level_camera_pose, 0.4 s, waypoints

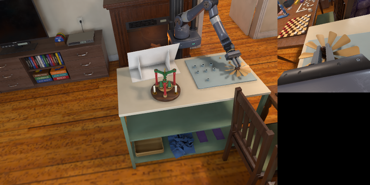R 674 1025 1366, 25 49 -84, -96 0 -29, 15. Base. Camera 1112, -7 67 74, 99 11 0
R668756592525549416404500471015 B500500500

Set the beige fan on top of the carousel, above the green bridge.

R659740589522549416403500474000
